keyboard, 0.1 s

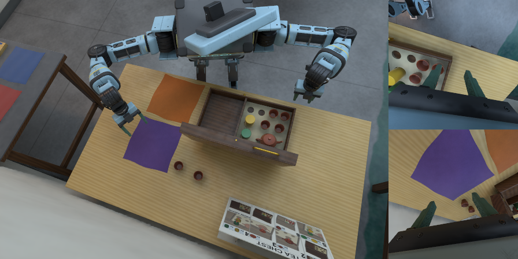R -397 1055 424, 27 90 -33, 77 0 64, 87. L 391 1077 541, 0 100 -1, 96 0 -27, 55. Base. Camera 1222, -11 93 35, 99 11 0

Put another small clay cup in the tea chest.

-
